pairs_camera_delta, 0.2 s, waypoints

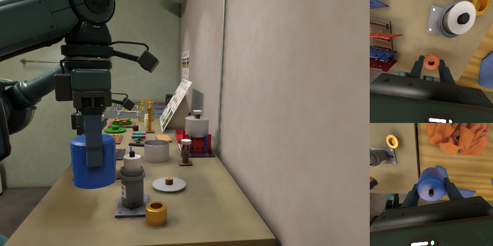R -138 42 418, -2 98 20, 37 19 -91, 61. L -219 88 679, -1 98 20, 11 20 -97, 37. Base. Camera 1181, 2 -98 -20

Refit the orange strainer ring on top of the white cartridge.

R: position x=+0 y=+0 z=+0 rotation rx=+0.1 ry=-0.9 rz=-0.2 grip=-9 | L: position x=+28 y=-40 z=-13 rotation rx=+0.1 ry=+0.0 rz=+0.0 grip=-2 | base forward=+0 left=+0 turn_left=+0.0
